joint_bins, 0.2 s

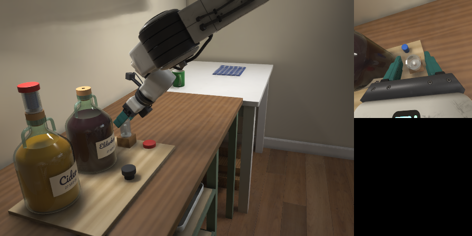R joints -27 65 108 89 -18 -52 104, 882 -212 110, 68 -20 -71, -29 -96 0, 58. Torso joints 564. Base. Camera 522 696 506, 17 -91 -38, -98 -17 -3

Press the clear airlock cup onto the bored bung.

130 123 129 121 133 133 127 158 128 128 128 128
